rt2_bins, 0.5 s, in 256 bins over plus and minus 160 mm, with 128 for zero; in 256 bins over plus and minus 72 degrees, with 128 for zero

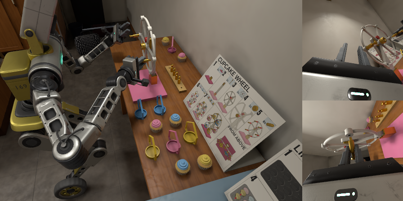R 463 -138 257, 68 72 -10, 0 -13 -99, 14. L 470 218 258, 49 -60 64, -22 -79 -58, 32. Base. Camera 273 -897 768, 21 69 -70, 96 -29 0

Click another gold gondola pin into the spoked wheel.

0 140 127 129 128 129 130 255 128 128 128 128 128 128 180 128 128 128
